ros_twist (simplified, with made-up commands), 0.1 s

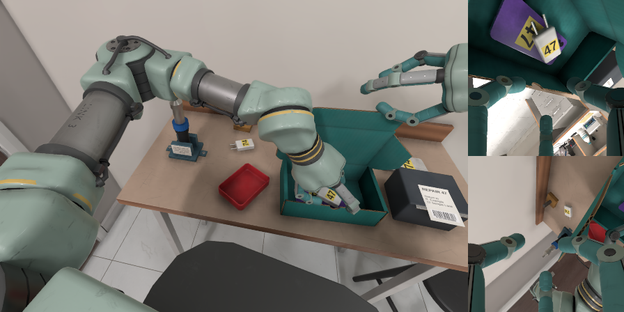R 523 -88 1101, 38 73 -56, -89 14 -42, 52, tips 0 -37 146, 24 12 144, -33 19 147. L 416 -74 917, 18 -55 -82, 95 -12 29, 59, tips 0 38 147, 32 -18 146, -33 -19 147. Base. Camera 99 27 1309, 64 25 -72, 36 -93 0

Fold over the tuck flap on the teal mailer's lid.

right_twist: {linear: {x: -0.025, y: -0.002, z: -0.076}, angular: {x: 0.00, y: 0.00, z: 0.00}}
right_gripper: {position: 0.063}
right_thumb: {thumb_x: 0.000, thumb_y: 0.000, thumb_z: 0.000}
right_index: {index_x: 0.019, index_y: 0.013, index_z: -0.002}
right_middle: {middle_x: 0.000, middle_y: 0.000, middle_z: 0.000}
left_twist: {linear: {x: 0.000, y: 0.000, z: 0.000}, angular: {x: 0.00, y: 0.00, z: 0.00}}
left_gripper: {position: 0.060}
left_thumb: {thumb_x: 0.000, thumb_y: 0.000, thumb_z: 0.000}
left_index: {index_x: 0.000, index_y: 0.000, index_z: 0.000}
left_middle: {middle_x: 0.000, middle_y: 0.000, middle_z: 0.000}
cmd_vel: {linear: {x: 0.002, y: -0.003}, angular: {z: -0.01}}
